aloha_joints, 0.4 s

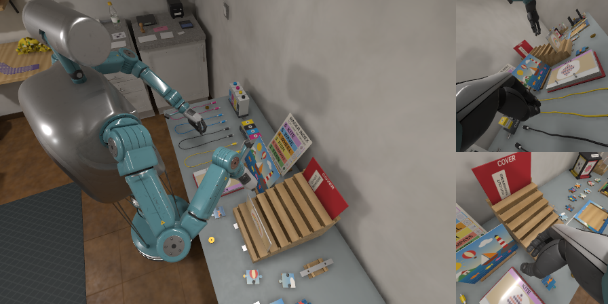R joints -23 49 32 135 45 -98 118, 329 -437 256, 45 42 -79, 0 -88 -47, 26, tips 15 26 124, 21 68 125, 4 67 125. L joints 66 29 -108 94 46 -5 18, 402 -34 121, 11 -36 -93, -27 89 -37, 0, tips 14 -39 124, 21 -48 125, 4 -49 125. Torso joints 475. Base. Camera -35 -711 1020, 41 43 -80, 74 -67 1
[1.160, 0.501, -1.877, 1.633, 0.811, -0.085, 0.309, 0.00, 0.014, -0.039, 0.124, 0.021, -0.048, 0.125, 0.004, -0.049, 0.125, -0.402, 0.858, 0.562, 2.349, 0.786, -1.708, 2.051, 0.27, 0.015, 0.026, 0.124, 0.021, 0.068, 0.125, 0.004, 0.067, 0.125, 0.475, 0.000, 0.000, 0.000]

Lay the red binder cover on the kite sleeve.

[1.160, 0.501, -1.877, 1.633, 0.811, -0.085, 0.309, 0.00, 0.014, -0.041, 0.122, 0.022, -0.050, 0.125, 0.004, -0.049, 0.126, -0.393, 0.963, 0.701, 2.188, 0.820, -1.506, 1.648, 0.27, 0.015, 0.026, 0.124, 0.021, 0.068, 0.125, 0.004, 0.067, 0.125, 0.475, 0.000, 0.000, 0.000]
